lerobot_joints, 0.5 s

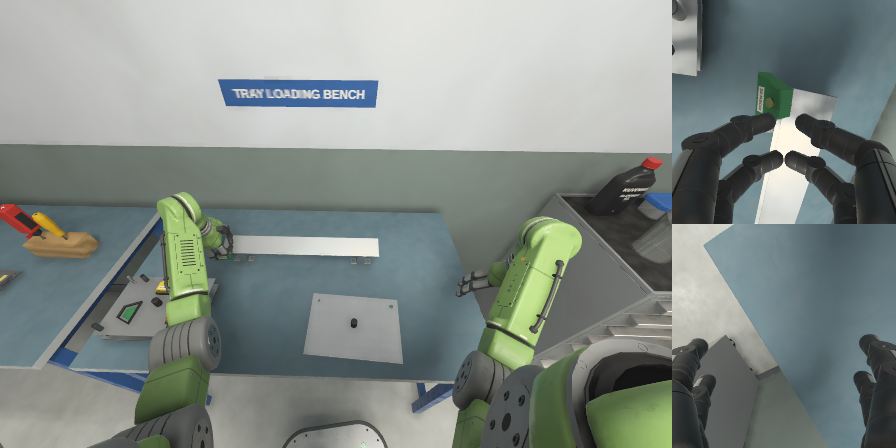R joints 42 -21 83 55 109 161 12, 376 -461 138, 0 0 -100, 57 82 0, 126, tips 18 -74 147, 18 74 147, -18 74 147, -18 -74 147. L joints 13 19 39 56 149 116 -48, 667 298 125, 35 -5 -93, 94 5 35, 16, tips 18 17 145, 18 -15 145, -18 -8 143, -18 9 143. Torso joints 751. Base. Camera 114 -11 749, 70 -8 -71, -12 -99 0
{"right_j1.pos": 41.9, "right_j2.pos": -20.8, "right_j3.pos": 82.9, "right_j4.pos": 55.1, "right_j5.pos": 108.9, "right_j6.pos": 160.7, "right_j7.pos": 11.8, "right_grip.pos": 100, "right_thumb_x.pos": 18.4, "right_thumb_y.pos": -73.9, "right_thumb_z.pos": 146.7, "right_index_x.pos": 18.4, "right_index_y.pos": 73.7, "right_index_z.pos": 146.7, "right_middle_x.pos": -18.4, "right_middle_y.pos": 73.7, "right_middle_z.pos": 146.7, "right_ring_x.pos": -18.4, "right_ring_y.pos": -73.7, "right_ring_z.pos": 146.7, "left_j1.pos": 12.9, "left_j2.pos": 18.9, "left_j3.pos": 39.0, "left_j4.pos": 56.3, "left_j5.pos": 148.6, "left_j6.pos": 115.9, "left_j7.pos": -47.6, "left_grip.pos": 13, "left_thumb_x.pos": 18.0, "left_thumb_y.pos": 16.8, "left_thumb_z.pos": 145.2, "left_index_x.pos": 18.4, "left_index_y.pos": -15.1, "left_index_z.pos": 144.9, "left_middle_x.pos": -18.4, "left_middle_y.pos": -7.6, "left_middle_z.pos": 142.8, "left_ring_x.pos": -18.4, "left_ring_y.pos": 8.5, "left_ring_z.pos": 142.8, "t1.pos": 750.8, "forward.pos": 0.0, "left.pos": 0.0, "turn_left.pos": 0.0}

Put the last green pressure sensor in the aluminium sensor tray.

{"right_j1.pos": 41.9, "right_j2.pos": -20.6, "right_j3.pos": 82.7, "right_j4.pos": 55.1, "right_j5.pos": 109.0, "right_j6.pos": 160.6, "right_j7.pos": 11.9, "right_grip.pos": 100, "right_thumb_x.pos": 18.4, "right_thumb_y.pos": -73.8, "right_thumb_z.pos": 146.7, "right_index_x.pos": 18.4, "right_index_y.pos": 73.6, "right_index_z.pos": 146.7, "right_middle_x.pos": -18.4, "right_middle_y.pos": 73.6, "right_middle_z.pos": 146.7, "right_ring_x.pos": -18.4, "right_ring_y.pos": -73.6, "right_ring_z.pos": 146.7, "left_j1.pos": 22.4, "left_j2.pos": 20.7, "left_j3.pos": 40.9, "left_j4.pos": 52.9, "left_j5.pos": 141.8, "left_j6.pos": 127.5, "left_j7.pos": -38.2, "left_grip.pos": 21, "left_thumb_x.pos": 18.0, "left_thumb_y.pos": 21.5, "left_thumb_z.pos": 146.8, "left_index_x.pos": 18.4, "left_index_y.pos": -21.1, "left_index_z.pos": 147.0, "left_middle_x.pos": -18.4, "left_middle_y.pos": -21.3, "left_middle_z.pos": 146.9, "left_ring_x.pos": -18.4, "left_ring_y.pos": 21.5, "left_ring_z.pos": 146.9, "t1.pos": 750.8, "forward.pos": -0.1, "left.pos": -0.1, "turn_left.pos": 0.0}
